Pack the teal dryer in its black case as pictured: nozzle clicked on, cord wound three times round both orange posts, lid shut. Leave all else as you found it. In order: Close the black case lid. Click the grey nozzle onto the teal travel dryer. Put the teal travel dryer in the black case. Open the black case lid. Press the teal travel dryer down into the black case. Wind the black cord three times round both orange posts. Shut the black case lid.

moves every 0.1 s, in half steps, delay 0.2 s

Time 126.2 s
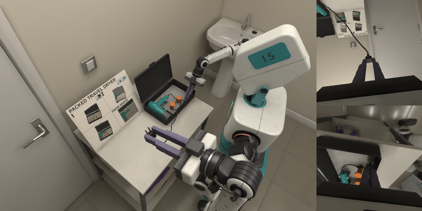C552 R550769477470588462578500437003e639695529 L491631324422526557441501419023e548688278

R472494466e456490494 L422554487497494497500
R471494467e459490494 L422552487498494496500
R471492470e460492493 L422552490498496496500
R472488474e466490493 L422554490497496497500
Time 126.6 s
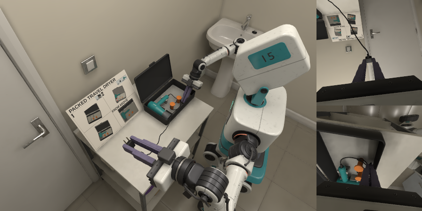C552 R544767469470588463577500437003e629694528 L471644322421530553444500417023e553692275

R477484478 L422554490497494497500
R484486485 L422552490497494497500
R488490492500500500512 L422552490497494497500
R494494497 L422554490498494496500
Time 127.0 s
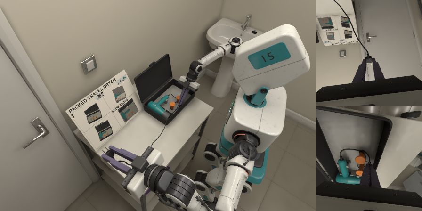C552 R539764464470588463577500437003e623692527 L454655319420534550447500415023e551693276

L425552490498496496500
L432546491497496497500
R500498500 L445536492499496499500
R501490501 L459526494499496499500
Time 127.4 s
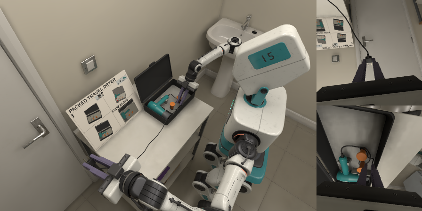C552 R538764464470588463577500436015e622692526 L437667317420537548449500414023e546693280

R501480501 L472520495
R503464500 L486510498
R503450494 L496504499500498500500
R496444477501500499500 L500500500
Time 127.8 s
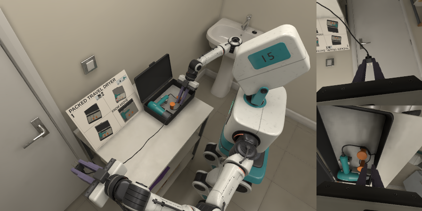C552 R538761464470588463577500436015e623690527 L431671316420538546450500413023e543694282

R489450459504502496500
R481464436505502494500e440460474
R479478417505502494500e425460463
R479490406504502496500e419466455
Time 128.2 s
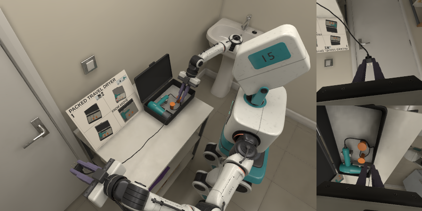C552 R537749457471589465577500436015e616683523 L431671317419538545451500413023e543694282

R478500400504500496500e416474446
R478504397506500497500e416476438
R478504397504502498500e421480432
R478502397503502497500e425482425
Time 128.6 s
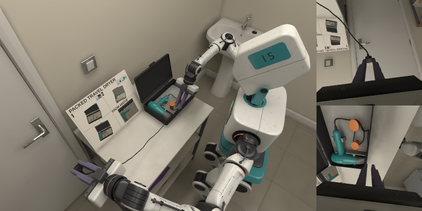C552 R531748434474592470576500435015e597677511 L431671317419538545451500413023e543694282

R478504400503500497500e429486417
R478504403503500497500e438488414
R480504410504502498500
R486502433504502498500
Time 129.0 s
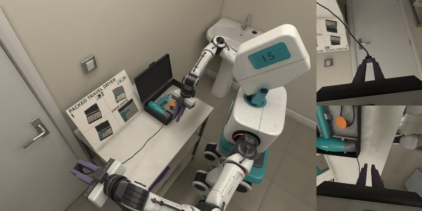C552 R527749412477593472576499434015e582673493 L431671316419538545451500413023e543694282

R492500456
R495500479
hold
hold
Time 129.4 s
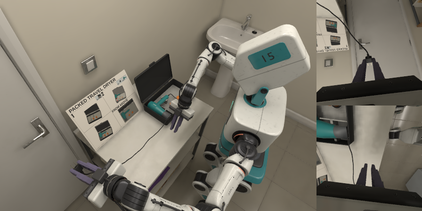C552 R524749401478594475575500434015e576673483 L431671316419538545451500413023e543694282

hold
R488504507500502500537
R471508514499504501500
R450514524499506501500
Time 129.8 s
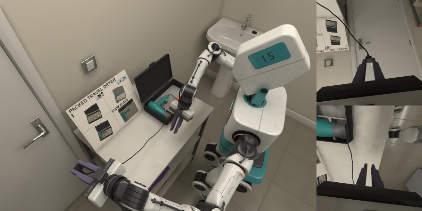C552 R524749401477594474575500434015e576674483 L431671316419538545451500413023e543694282

R433520536497508503500
R426522541497508503500e492528500
R428522539497510503500e491522495
R443516529497508503500
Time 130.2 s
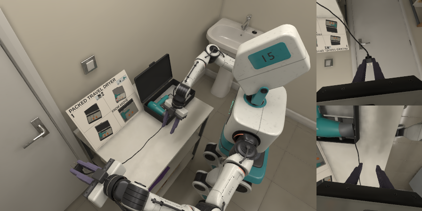C552 R510753408475593474571500430052e574679484 L431671317419538545451500413023e543694282

R462510520
R482504510
R496502502500502500500
hold
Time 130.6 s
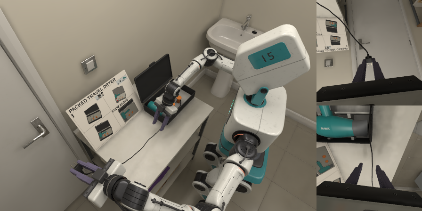C552 R501756413473593474569499427052e573683483 L431671317419538545451500413023e543694282

R500500500
R499500499501500501486
R500502492
R501506482
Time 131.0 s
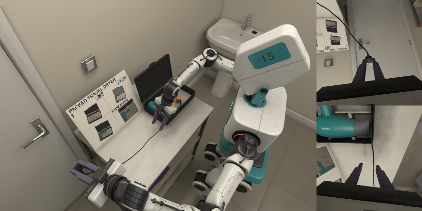C552 R501756413473593474568500427052e573683482 L431671317419538545451500413023e543694282

R501512473
R500518470501500501483
R501522476
R501522487
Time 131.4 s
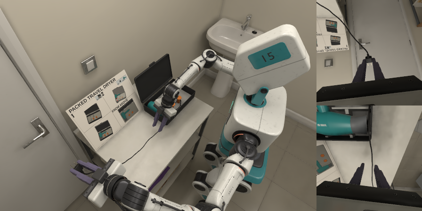C552 R501758409473593475568500427030e571684478 L431671317419538545451500413023e543694282

R498518496
R499512499
hold
hold
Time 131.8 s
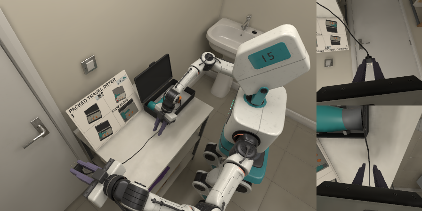C552 R501762406472593475568501427030e570686477 L431671317419538545451500413023e543694282

R501500501500500500471
hold
hold
hold
